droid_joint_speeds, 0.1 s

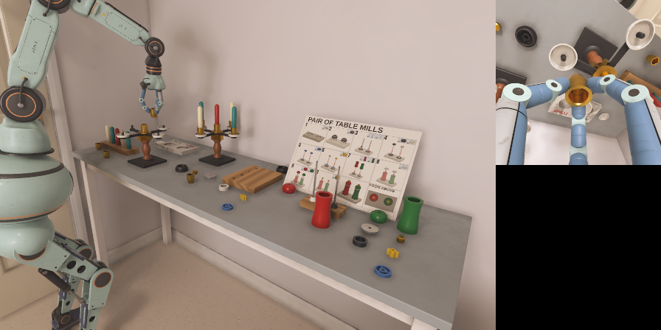R joints 24 8 106 11 63 -119, 390 -137 260, -2 13 -99, 0 99 13, 22, tips 0 -20 145, 17 10 145, -16 10 145. Torso joints 266. Base. Camera -351 -1255 475, 73 59 -33, 63 -77 3

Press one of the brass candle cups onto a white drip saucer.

[0.02, 0.03, -0.03, 0.01, 0.01, -0.02, 0.81, 0.000, 0.000, 0.000, 0.000, 0.000, 0.000, 0.000, 0.000, 0.000, 0.000, -0.008, 0.070, 0.00]
